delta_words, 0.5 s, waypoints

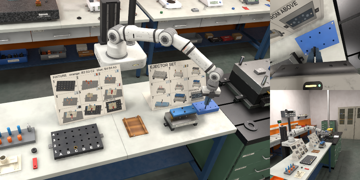R 557 1076 1247, -1 100 -2, 100 1 1, 5. Base. Camera 1150, 5 63 78, 100 -8 0

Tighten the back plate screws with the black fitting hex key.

R up 15 close 5 B500500500
